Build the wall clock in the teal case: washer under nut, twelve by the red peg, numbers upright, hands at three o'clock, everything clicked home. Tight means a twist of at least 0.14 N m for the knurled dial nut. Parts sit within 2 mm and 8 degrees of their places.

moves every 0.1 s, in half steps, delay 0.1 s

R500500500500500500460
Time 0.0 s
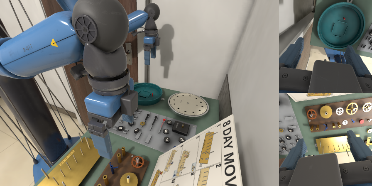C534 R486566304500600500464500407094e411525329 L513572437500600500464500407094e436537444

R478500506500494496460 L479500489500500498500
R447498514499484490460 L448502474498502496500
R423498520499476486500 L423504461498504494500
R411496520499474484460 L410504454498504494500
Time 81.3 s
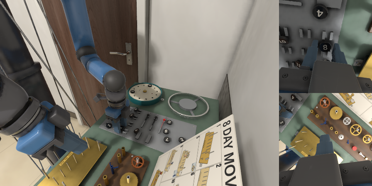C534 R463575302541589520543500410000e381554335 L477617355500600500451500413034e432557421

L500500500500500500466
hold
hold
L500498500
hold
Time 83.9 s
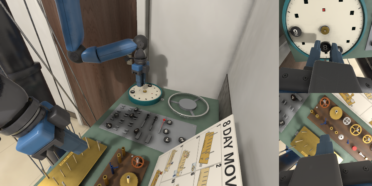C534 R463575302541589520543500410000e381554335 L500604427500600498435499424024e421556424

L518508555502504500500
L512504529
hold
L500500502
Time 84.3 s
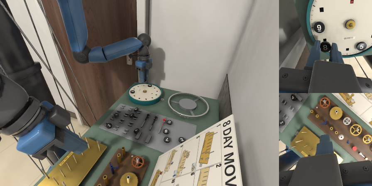C534 R463575302541589520543500410000e381554335 L504605439500600499432499426024e426557424

hold
L500502500
L500514498
L500528498500498500500
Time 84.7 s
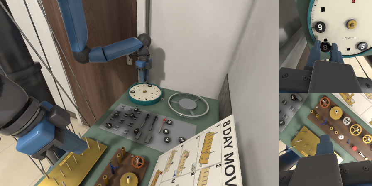C534 R463575302541589520543500410000e381554335 L504605440500600499432500426024e426557424

L498528500
L498522500
L500516500
L500510500500500500510
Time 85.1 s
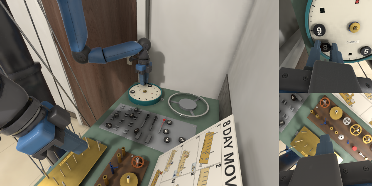C534 R463575302541589520543500410000e381554335 L504611439500600499433500426024e426557423

L500504500500500500505
hold
hold
hold
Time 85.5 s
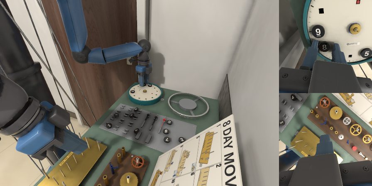C534 R463575302541589520543500410000e381554335 L504612439500600499433500426029e426557423

hold
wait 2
L500494500
L500488500502500502484
hold
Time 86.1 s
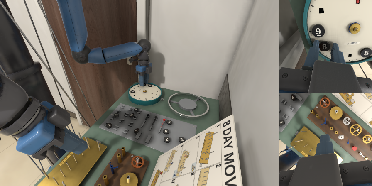C534 R463575302541589520543500410000e381554335 L504611439500600499433500426029e426557423

hold
hold
hold
hold
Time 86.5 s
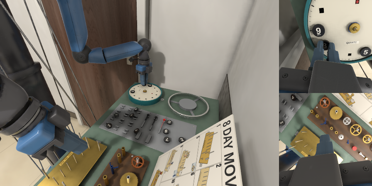C534 R463575302541589520543500410000e381554335 L504611439500600500433500426013e426557424

L500500500
L500508500
L500516500
L498520500
L498528500
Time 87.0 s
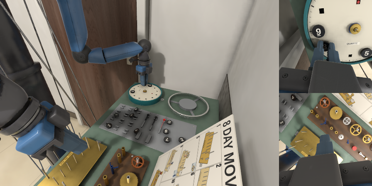C534 R463575302541589520543500410000e381554335 L504612439500600500433500426013e426557424

L498530500
L498530500
hold
hold
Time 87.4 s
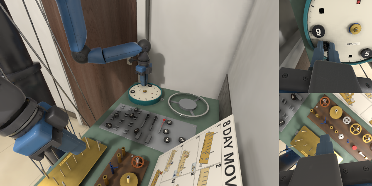C534 R463575302541589520543500410000e381554335 L504612439501600500433501426013e426557424

L498496500
L498466494498498500521
L494456468497494492500
L481470437495490484500
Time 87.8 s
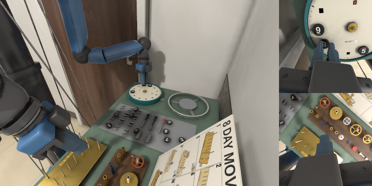C534 R464575302541589519543500410000e381554335 L504607438501600500434500425013e426557423

L472484416493486480500
L469492406491484481500
L471498404489486481500
L473500408489486481500
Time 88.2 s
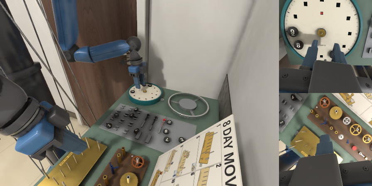C534 R463575302541589520543500410000e381554335 L498604419515599495443505418034e412555424

L473500408489486483500
L473500406487486483500
L471498404487486481500
L471498404487486481500
